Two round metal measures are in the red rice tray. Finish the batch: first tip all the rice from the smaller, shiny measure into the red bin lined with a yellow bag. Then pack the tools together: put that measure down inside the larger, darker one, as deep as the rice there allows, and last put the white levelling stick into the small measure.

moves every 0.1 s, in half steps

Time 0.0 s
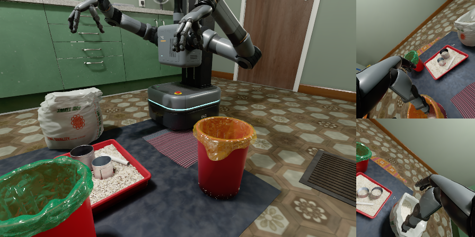C523 R398487480500600500422500437096t517487622i529606624m506607625r482607621e394464579 L508504429500600500579500562096t517513622i529394623m506393625r482393621e580518481

R499502498 L500502500
hold
Lr501511501
R498504501 L497502499r504542495
Lr505563468
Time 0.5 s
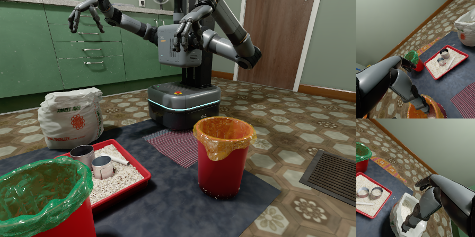C523 R398487480500600500422500437096t517487622i529606624m506607625r482607621e394464579 L508504429500600500579500562096t517513622i529394623m506393625r484420621e580518481

Lr504553450
Lr501526456
hold
Lr500501493
Lr500500495
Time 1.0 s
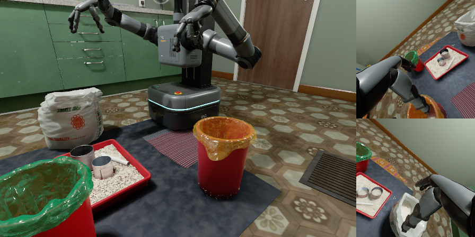C523 R398487480500600500422500437096t517487622i529606624m506607625r482607621e394464579 L508504429500600500579500562096t517513622i529394623m506393625r487461571e580518481

L493510498
L483520495503498503500r500499497
L466540489506494506500
L449562482508490510500
L439576479508488512500
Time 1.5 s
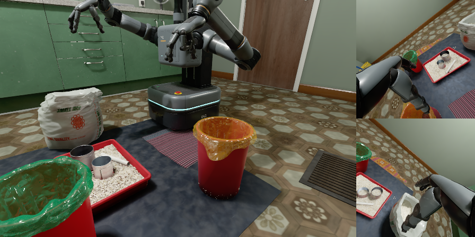C523 R398487480500600500422500437096t517487622i529606624m506607625r482607621e394464579 L500514427494600504575501566096t517513622i529394623m506393625r487460567e580520482

L433582479509488514500
L431584478509488514500
L430584476509486514500
L430584476509486514500
L431586478509488514500
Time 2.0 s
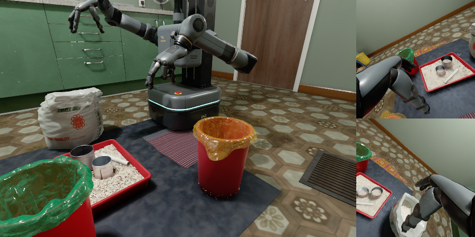C523 R398487480500600500422500437096t517487622i529606624m506607625r482607621e394464579 L481535421482598513567503574096t517513622i529394623m506393625r487460567e576524480

L431586478510488516500
L431584478510486516500
L431584478508486516500
L431586478507486514500
L431586478509486514500
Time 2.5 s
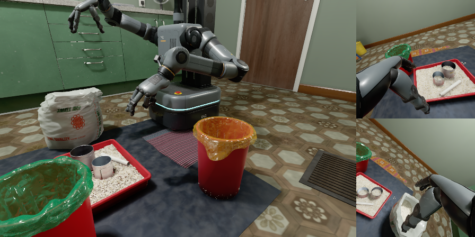C523 R398487480500600500422500437096t517487622i529606624m506607625r482607621e394464579 L462558415468593519557504582096t517513622i529394623m506393625r487460567e566533477

L431586478510486516500
L431586478510486516500
L431586478509486514500
L429584479509486514500
L429584479509486514500
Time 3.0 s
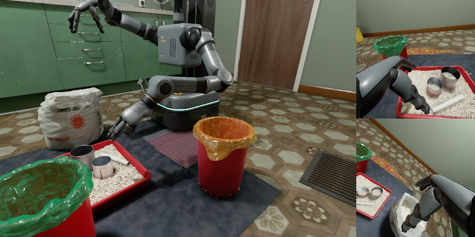C523 R398487480500600500422500437096t517487622i529606624m506607625r482607621e394464579 L445577410455586523548502588096t517513622i529394623m506393625r487460567e549545477

L433584479509488514500
L436580481507488514500
L447566483506488511500
L462548488505492507500
L478528493
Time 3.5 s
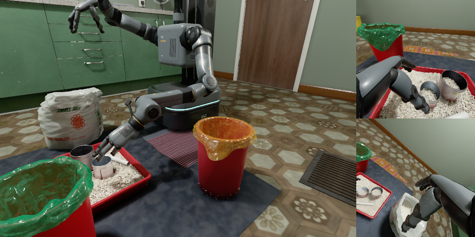C523 R398487480500600500422500437096t517487622i529606624m506607625r482607621e394464579 L430595405444579524539500592096t517513622i529394623m506393625r487460567e532551478

hold
L497504499500498500500
hold
hold
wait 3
R497510499e501506502 L500510500e506506498
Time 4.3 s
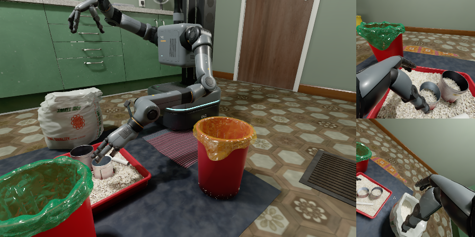C523 R398487480500600500422500437096t517487622i529606624m506607625r482607621e394464579 L429596405443579524538500592096t517513622i529394623m506393625r487460567e530551478

R497518499e501516502 L500520500e506516498
R497522499e501518502 L500522500e504518499
R500512500 L500512500
hold
hold
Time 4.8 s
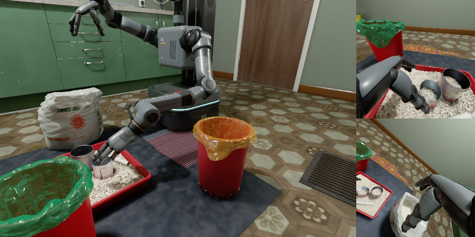C523 R398490480500600500422500437096t517487622i529606624m506607625r482607621e394467579 L429599405443579524538500592096t517513622i529394623m506393625r487460567e531554478

hold
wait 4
L498504501t500499500m500501500
L491512505500498500500t500495501i500504501m500505500
L483522511
L473536518501496502500i500504501m500504500
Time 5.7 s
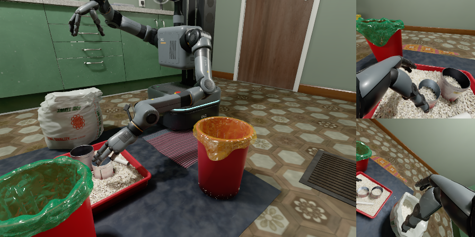C523 R398490480500600500422500437096t517487622i529606624m506607625r482607621e394467579 L427601406443579523538500593096t517510622i529397624m506397625r487460567e529555479

L466546523499496503500t500495502i500503501m500501500r500500499
L468550522498496501500t500499501i500501500m500501500r500500499
L472546516r500501500
L476542511r500500501
L481538507i500499500
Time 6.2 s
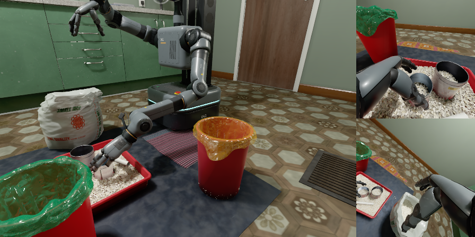C523 R398490480500600500422500437096t517487622i529606624m506607625r482607621e394467579 L419612411442578522535501594092t517507624i529399625m506398625r487460567e520558483

L487530505t500501500
L492520503
L497512503
L498506501
hold
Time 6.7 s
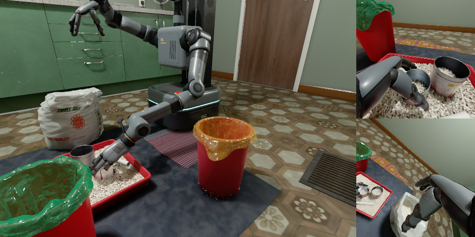C523 R398490480500600500422500437096t517487622i529606624m506607625r482607621e394467579 L417617412442578521535501594093t517508623i529399625m506398625r487460567e517558484

Lt500499500i500503500m500503500
Lt500496500i500505500m500505500
Lm500505500
Li500504500m500505500
Lt500502500i500504500m500505500
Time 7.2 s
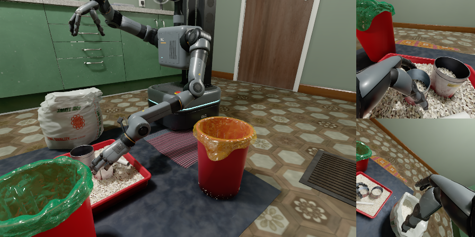C523 R398490480500600500422500437096t517487622i529606624m506607625r482607621e394467579 L417617412442578521535501594086t517506623i528404625m506404624r487460567e517558484

Li500504500m500505500
Li500504500m500505500
Li500504500m500505500
Lt500501500i500504500m500499500
Li500504500m500499500
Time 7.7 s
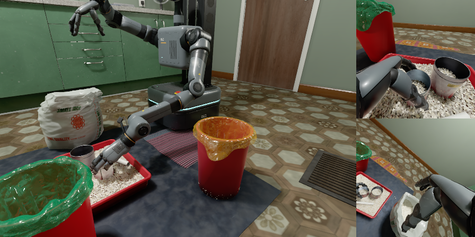C523 R398490480500600500422500437096t517487622i529606624m506607625r482607621e394467579 L417617411442578521535501594082t517508623i528409625m506409625r487460567e516558484

Lt500497501i500499500m500501500r500500499
Lt500484503i500506500m500508500r500500498
Lt501471503i499512500m500514499r500500497
Lt501464501i499517500m500517498r500500497
Lt501470500i499517499m500517497r500500497
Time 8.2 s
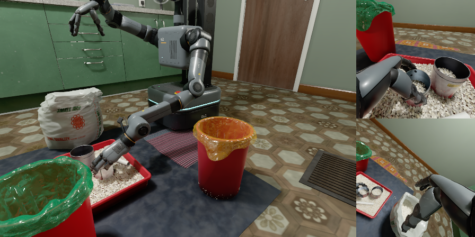C523 R398490480500600500422500437096t517487622i529606624m506607625r482607621e394467578 L417617411442578521535501594070t517497625i527411625m506410625r487460564e516558484

Lt501473499i499519499m500519497r500500497
Lt502473499r500500497
Lr500500497
Lr500500497
L500504500502500499500
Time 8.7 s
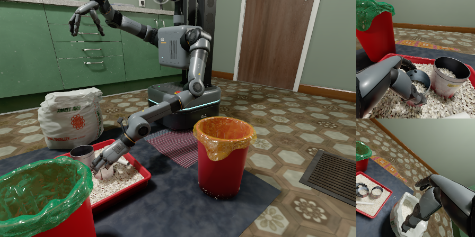C523 R398490480500600500422500437096t517487622i529606624m506607625r482607621e394467578 L417617411441578521535501594069t516497625i527412625m506411625r487460560e516558484

Li499517499r500499498
hold
hold
Lt503472499r500499498
hold
hold
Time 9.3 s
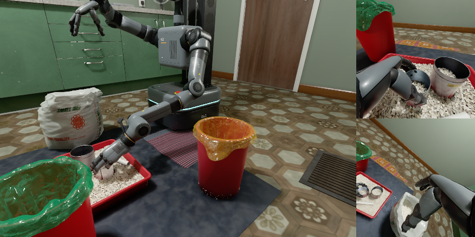C523 R398490480500600500422500437096t517487622i529606624m506607625r482607621e394467578 L417617412441578521535501594069t516497625i527412625m506411625r487458557e516558484

hold
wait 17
Lt504472499r500499500
hold
hold
hold
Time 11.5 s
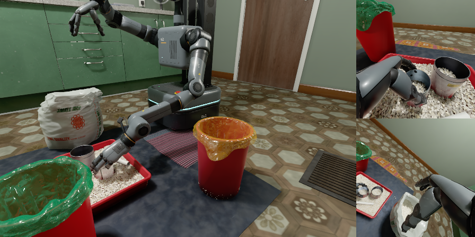C523 R398490480500600500422500437096t517487622i529606624m506607625r482607621e394467578 L417617411442578521535501594069t517497625i527412625m506411625r486457556e516558484

hold
hold
hold
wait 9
L499490498
L500474500
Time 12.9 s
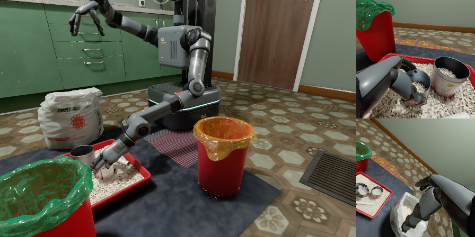C523 R398491480500600500422500437096t517487622i529606624m506607625r482607621e394467579 L417616412442578521535500594069t517498625i527412625m506412625r486457556e517558484

L504446501
L512422498500498500500t502472499i499517499
L528416496499496498500
L547418496498496494500
L564422494495496493500
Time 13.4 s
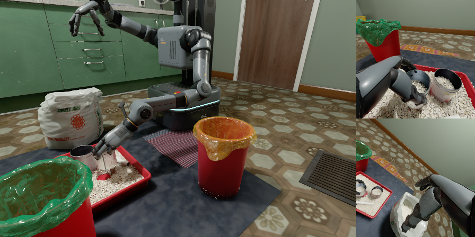C523 R398490480500600500422500437096t517487622i529606624m506607625r482607621e394467579 L423598411443580519532501595069t517498625i527413625m506412625r486457556e527559484

L576426492495494493500
L582432492497494492500e575488496
L586432490497494492500e575482494
L586432490495494493500e571480498
L585432489495492493500e566476500
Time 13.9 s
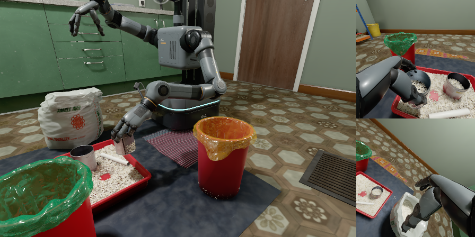C523 R398490480500600500422500437096t517487622i529606624m506607625r482607621e394467579 L446578409447584512526503596069t517498625i527413625m506412625r486457556e546556485

L585432489495492491500t501472499i499516499m500516497
L586432490497492491500
L586434490497494492500
L588436490495494493500
L590438489495492491500
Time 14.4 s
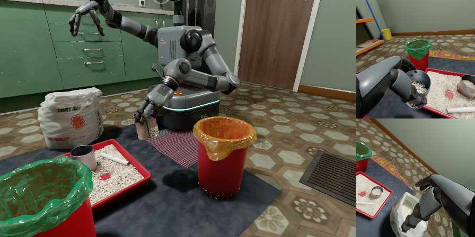C523 R398490480500600500422500437096t517487622i529606624m506607625r482607621e394467579 L470560407452588504519506598069t517498625i527413625m506412625r486457556e562549486

L591442488496490489500
L595448487496490489500
L598454488494490489500
L602460489494490489500
L604466488493490488500
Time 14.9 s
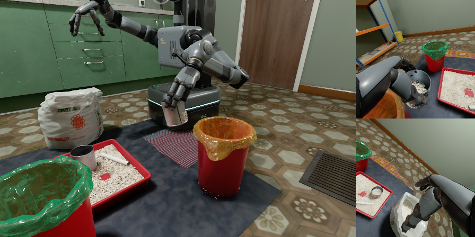C523 R398490480500600500422500437096t517487622i529606624m506607625r482607621e394467579 L493548405460591496512509599069t517498625i527413625m506412625r486457556e574543492

L604474488493488488500
L604480488493488488500
L606484487493488486500
L608486487493488486500
L609488489491488486500e529488539
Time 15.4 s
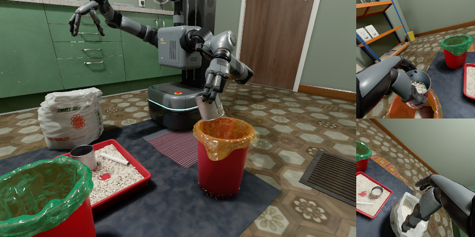C523 R398490480500600500422500437096t517487622i529606624m506607625r482607621e394467579 L525541401473595485501516599069t517498625i527413625m506412625r486457556e582540501

L607488489492486488500e526488537
L602488489493486488500
L594488490493488488500
L572492493494492489500
L545494495497494492500
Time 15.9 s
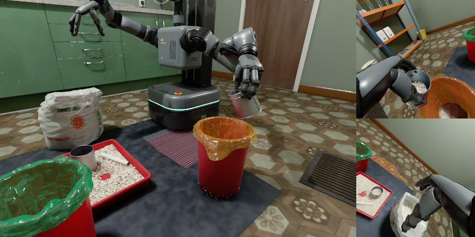C523 R398490480500600500422500437096t517487622i529606624m506607625r482607621e394467579 L551538399484596477493522597069t517498625i527413625m506412625r486457556e587538509

L520496497
hold
hold
hold
hold
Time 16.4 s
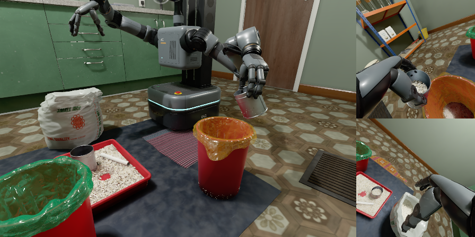C523 R398490480500600500422500437096t517487622i529606624m506607625r482607621e394467579 L554538399486596477492522597069t517498625i527413625m506412625r486457556e587538509

hold
L497500499
hold
hold
L498500501
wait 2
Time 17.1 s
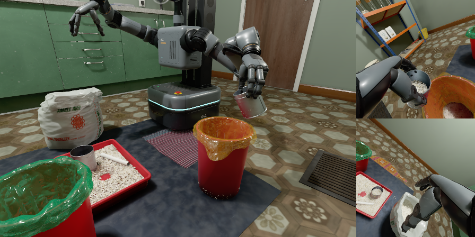C523 R398490480500600500422500437096t517487622i529606624m506607625r482607621e394467579 L553538399486596477492522597069t517498625i527413625m506412625r486457556e587538509

hold
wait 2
L498502501498502494500
L494504500496502489500
L490504501494502479500
L488506502494504470500
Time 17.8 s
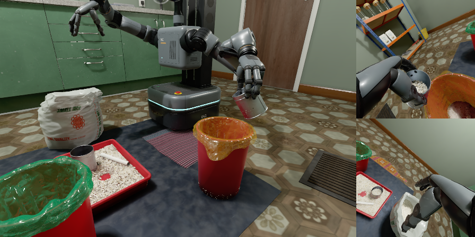C523 R398490480500600500422500437096t517487622i529606624m506607625r482607621e394467579 L553539399497596474496526596069t517498625i527413625m506412625r486457556e588537509

L488508502492506467500
L486510503492506465500
L484510504491506463500
L484512504491506463500
L486512503492506465500e509480495
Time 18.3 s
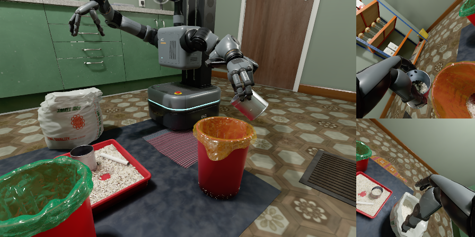C523 R398490480500600500422500437096t517487622i529606624m506607625r482607621e394467579 L550542399526590466511532594069t517498625i527413625m506412625r486457556e590534509

L486512503492506465500e507478491
L484514504492506465500e507480491
L484514504492506465500
L485516505493506464500
L485516505493506464500
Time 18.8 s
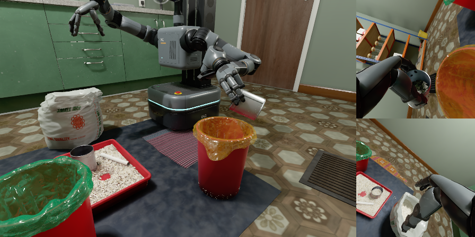C523 R398490480500600500422500437096t517487622i529606624m506607625r482607621e394467579 L547545400552575458526532591069t517498625i527413625m506412625r486457556e591529506

L485516505492506465500
L485518505492506465500
L484518504492508465500
L484516504492508465500t500472499i500516499e501476480
L487514505492506465500
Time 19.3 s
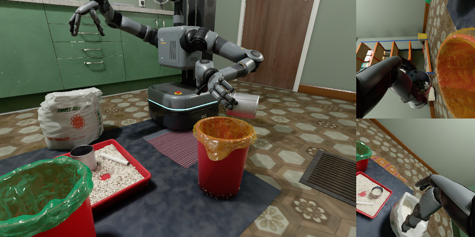C523 R398490480500600500422500437096t517487622i529606624m506607625r482607621e394467579 L544548401570551450542528586069t517498625i527413625m506412625r486457556e591524501

L488512507490504467500
L488510507491502469500
L487508505492502471500
L489508504490502472500
L489506506491504474500
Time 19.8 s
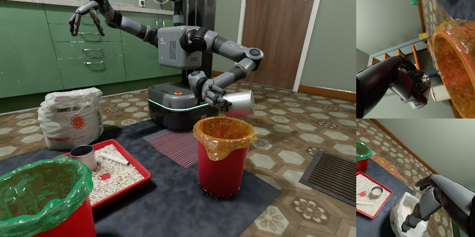C523 R398490480500600500422500437096t517487622i529606624m506607625r482607621e394467579 L541550402579526445551523583069t517498625i527413625m506412625r486457556e589522495

L489506506491504474500e493486479
L491506505490502472500
L491506503490502472500t502468498i499517499m500518497
L491506503492502471500
L489506506491502474500
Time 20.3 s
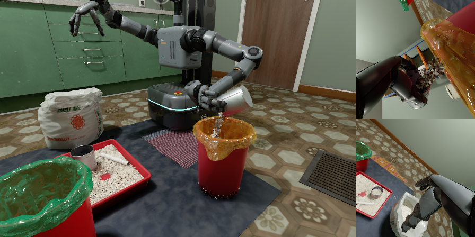C523 R398490480500600500422500437096t517487622i529606624m506607625r482607621e394467579 L539550403581500442558515580069t517498625i527413625m506412625r486457556e587520490

L491506505491502476500
L494504502493502481500
L496504501496500489500
L498504501498500494500
L498502501
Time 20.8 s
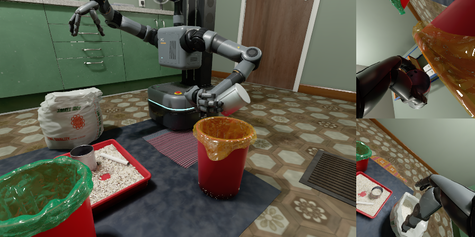C523 R398490480500600500422500437096t517487622i529606624m506607625r482607621e394467579 L538550404580488441560512579069t517498625i527413625m506412625r486457556e585520487

hold
hold
hold
hold
L500502500
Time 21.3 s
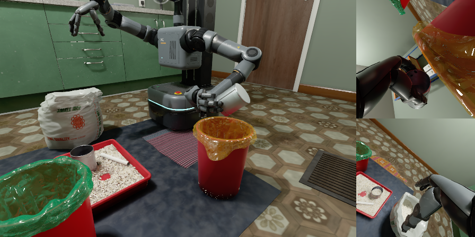C523 R398490480500600500422500437096t517487622i529606624m506607625r482607621e394467579 L538550404580488441560512579069t517498625i527413625m506412625r486457556e585520487

hold
hold
hold
hold
hold
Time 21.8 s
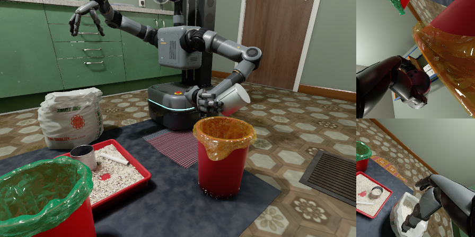C523 R398490480500600500422500437096t517487622i529606624m506607625r482607621e394467579 L538551404580488441560512579069t517498625i527413625m506412625r486457556e585520487

hold
hold
L497500499502500506500
L493498498504498511500
L489492498507498519500e501500502
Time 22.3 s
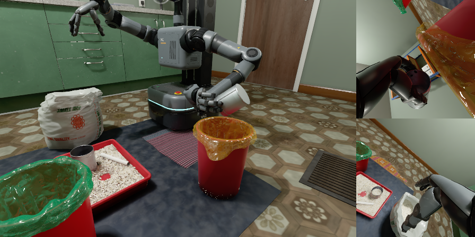C523 R398490480500600500422500437096t517487622i529606624m506607625r482607621e394467579 L537550404581494442559514580069t517498625i527413625m506412625r486457556e585521488

L486488497509498526500e502502506
L484488497511498532500e503508509
L484490497512496534500e501514510
L484488497513496536500
L482486498513498536500
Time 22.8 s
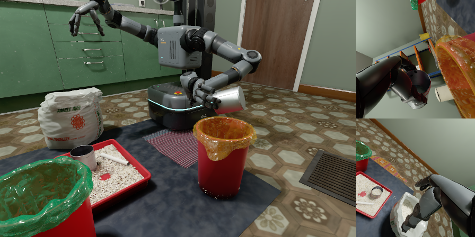C523 R398490480500600500422500437096t517487622i529606624m506607625r482607621e394467579 L533548403579526445551522583069t517498625i527413625m506412625r486457556e585524490

L480488499512498534500
L476490498512498534500
L468492499512498534500
L458496502514498533500e480526492
L443500506516500533500e472526482
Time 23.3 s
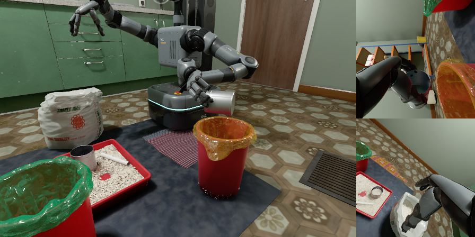C523 R398490480500600500422500437096t517487622i529606624m506607625r482607621e394467579 L524547403567556451541527587069t517498624i527413625m506412625r486457556e582531490

L426504507516502533500e461530476
L416508509518502532500e451534471
L410510511520504531500e445534471
L407512512520504531500e444534473
L407514512518504532500e441532477
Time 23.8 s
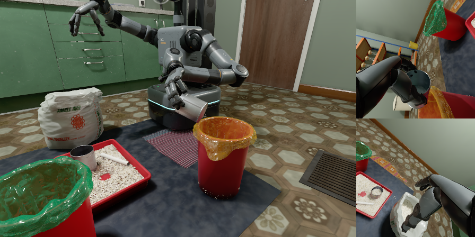C523 R398490480500600500422500437096t517487622i529606624m506607625r482607621e394467579 L500550406545580461536523590069t517498624i527413625m506412625r486457556e568539482

L409512512518504532500e440532481
L409512512520504531500e440530486
L407514512520504531500e438528488
L407516512518504532500e440526492
L404518511518506532500e441526496
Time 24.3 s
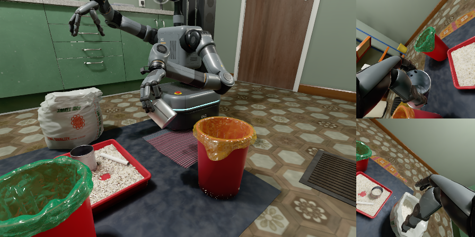C523 R398490480500600500422500437096t517487622i529606624m506607625r482607621e394467579 L477553410521594474533518593069t517498624i527413625m506412625r486457556e551547477

L400520512518506532500e440524498
L400522512518504532500e441522500
L400524512518504532500e442520504
L400526512517504530500
L402528512516504528500
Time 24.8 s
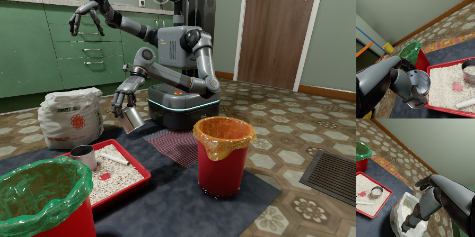C523 R398490480500600500422500437096t517487622i529606624m506607625r482607621e394467579 L446560413489599492533511594069t517498624i527413625m506412625r486457556e534553477

L402530512516504528500
L402532512515504529500
L402534512515504529500
L403536514514502527500
L402534512514502527500
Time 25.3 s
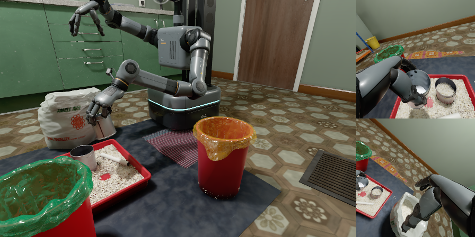C523 R398490480500600500422500437096t517487622i529606624m506607625r482607621e394467579 L421567417466594506534507594069t517498624i527413625m506412625r486457556e519556480

L402536512514504527500
L406540510514504527500
L412546510513502525500
L432552507509502520500
L453556506505500513500
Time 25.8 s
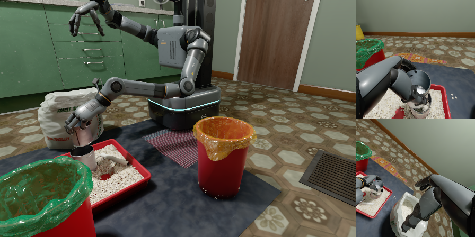C523 R398490480500600500422500437096t517487622i529606624m506607625r482607621e394467579 L395579420446582519536503593069t517498624i527413625m506412625r486457556e504555484

L475548502503500508500
L491534499
L501518497
L501508497
hold
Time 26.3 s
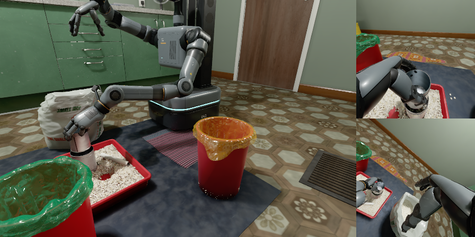C523 R398490480500600500422500437096t517487622i529606624m506607625r482607621e394467579 L393585421444581519536503593069t517498624i527413625m506412625r486457556e502556486

hold
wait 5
L500506500
L503512501
L503522501
L502530499
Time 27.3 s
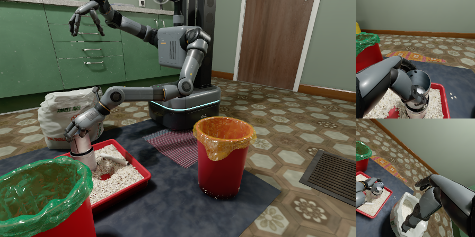C523 R398490480500600500422500437096t517487622i529606624m506607625r482607621e394467579 L393587420444581519536503593069t517498624i527413625m506412625r486457556e502556486

L502538499
L501542502
L501542502
L500538500
L499532498
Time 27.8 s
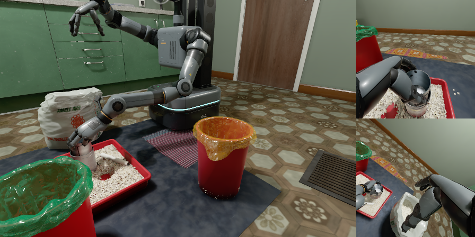C523 R398490480500600500422500437096t517487622i529606624m506607625r482607621e394467579 L393597421444581519536503593069t517498624i527413625m506412625r486457556e501557488

L499526498
L500518500
L500512500
L500508500t503468498
hold
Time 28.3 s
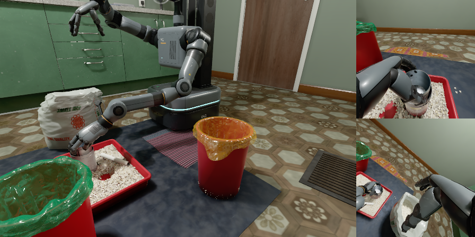C523 R398490480500600500422500437096t517487622i529606624m506607625r482607621e394467579 L393601420444581519536503593069t517498624i527413625m506412625r486457556e501557488

hold
hold
hold
hold
L500504500
hold
